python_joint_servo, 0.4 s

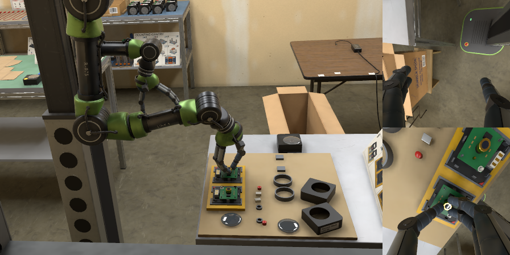R joints -6 -14 115 20 -67 149, 423 -150 987, -1 0 -100, -82 -57 1, 6, tips 0 -12 144, 12 12 146, -12 10 145. L joints 0 -57 145 0 -108 0, 136 220 1031, 34 0 -94, -94 0 -34, 126, tips 0 75 145, 12 -74 147, -12 -74 147. Torso joints 811. Base. Camera 489 -1397 1762, -13 88 -45, 99 11 -6
right.servo_j([-0.105, -0.241, 2.014, 0.344, -1.175, 2.605])
right.gripper.move(0.006)
right.move_thumb(0.000, -0.012, 0.144)
right.move_index(0.012, 0.012, 0.146)
right.move_middle(-0.012, 0.010, 0.145)
left.servo_j([0.000, -0.990, 2.522, 0.002, -1.886, -0.003])
left.gripper.move(0.126)
left.move_thumb(0.000, 0.075, 0.145)
left.move_index(0.012, -0.074, 0.147)
left.move_middle(-0.012, -0.074, 0.147)
torso.move(0.811)
base.move(0.000, 0.000, 0.000)

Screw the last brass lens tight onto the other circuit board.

right.servo_j([-0.027, -0.180, 1.959, 0.617, -1.437, 2.069])
right.gripper.move(0.010)
right.move_thumb(0.000, -0.015, 0.144)
right.move_index(0.012, 0.014, 0.146)
right.move_middle(-0.012, 0.012, 0.145)
